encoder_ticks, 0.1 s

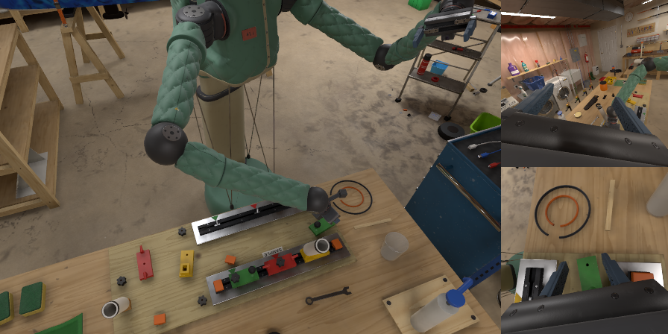R joints 84 49 -114 95 -71 37 -49, 799 -214 82, 9 51 -85, 98 -17 0, 62. L joints 58 29 -23 106 -83 59 -45, 812 68 681, 26 -96 -7, -88 -21 -42, 110. Torso joints 888. Base. Camera 1075 -865 1124, -48 43 -76, 67 74 -1
3004,2601,754,3126,1240,2473,1493,62,2702,2373,1781,3251,1099,2725,1532,110,888,0,0,2048

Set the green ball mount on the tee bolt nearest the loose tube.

2991,2594,754,3114,1235,2463,1491,62,2703,2373,1781,3251,1099,2725,1532,110,888,0,0,2048
